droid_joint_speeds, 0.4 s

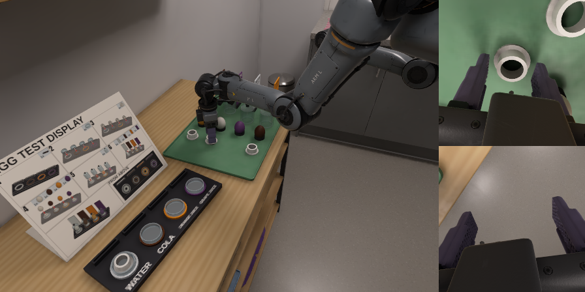R joints 17 -3 -11 80 -1 -97 12, 523 -148 92, 0 0 -100, 0 -100 0, 94. L joints 19 2 11 68 40 -87 23, 505 379 36, 0 0 -100, 96 -27 0, 54. Torso joints 607. Base. Camera -299 709 680, 71 -32 -63, -44 -89 -4

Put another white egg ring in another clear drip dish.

[0.00, 0.00, 0.00, 0.00, 0.00, 0.00, 0.00, 0.00, 0.01, -0.01, 0.02, -0.03, -0.02, 0.03, 0.00, 0.64, 0.000, 0.000, 0.000, 0.000]
